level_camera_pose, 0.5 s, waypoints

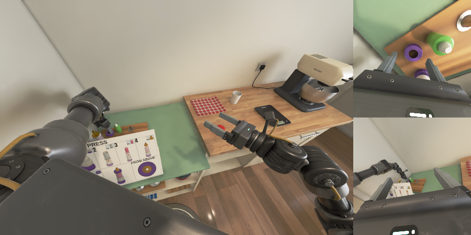R 145 327 287, -71 7 70, 68 33 66, 110. L -511 702 518, -1 100 0, 86 1 -50, 76. Camera 1615, 0 74 67, 100 0 0
R536582322429507570568533566110 L372675380499600500586501450076

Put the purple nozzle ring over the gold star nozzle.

R536582322429507570568534565110 L373677380500600500585500448076
